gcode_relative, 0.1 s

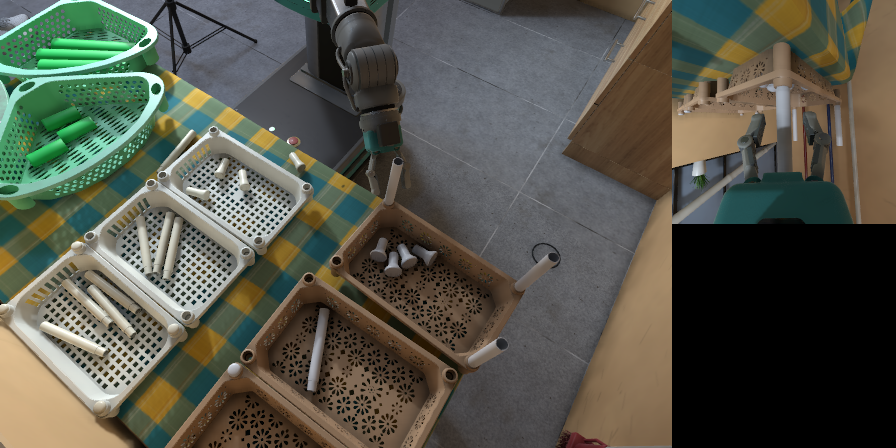R 504 560 102, 49 60 -64, -78 62 -1, 42. Camera 887 714 688, -40 -28 -87, -59 81 1

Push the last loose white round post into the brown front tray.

G91 G1 X0.0 Y-0.1 Z10.9
